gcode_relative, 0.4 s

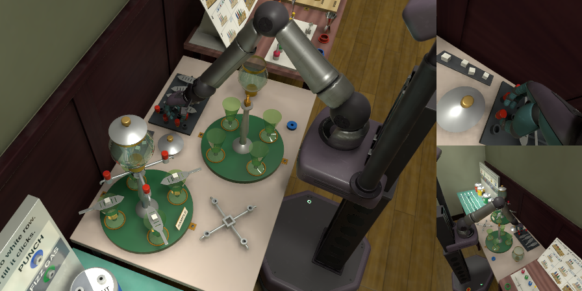R 645 38 69, 0 0 -100, 100 0 0, 26, tips 15 26 124, 23 66 125, 6 68 125, -10 40 66, -22 39 59. Base. Camera 53 916 1335, 25 -53 -81, -89 -45 2

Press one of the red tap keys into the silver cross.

G91 G1 X-0.6 Y-0.3 Z-11.0 A0.0 B0.0 C0.0 S13.8
M100 (thumb) 0.2 5.3 0.0
M100 (index) 0.0 -6.0 0.5
M100 (middle) 0.0 -5.6 0.0
